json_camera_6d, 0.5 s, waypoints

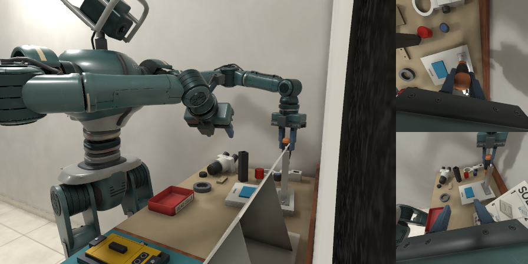R 60 1 661, 35 44 83, 91 5 -40, 54. L 322 52 862, 1 98 18, 63 13 -76, 29. Base. Camera 418, -2 -98 -18
{"right": {"position": [0.060, 0.001, 0.661], "rotation": [0.214, -0.899, 0.382, 0.914, 0.046, -0.403], "gripper": 0.054}, "left": {"position": [0.322, 0.052, 0.862], "rotation": [0.775, -0.122, 0.620, 0.632, 0.129, -0.764], "gripper": 0.029}, "base": [0.000, 0.000, 0.000]}

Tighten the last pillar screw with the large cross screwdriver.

{"right": {"position": [0.060, 0.002, 0.661], "rotation": [0.214, -0.899, 0.382, 0.914, 0.046, -0.404], "gripper": 0.054}, "left": {"position": [0.322, 0.054, 0.863], "rotation": [0.930, 0.050, -0.364, -0.367, 0.174, -0.914], "gripper": 0.001}, "base": [0.000, 0.000, 0.000]}
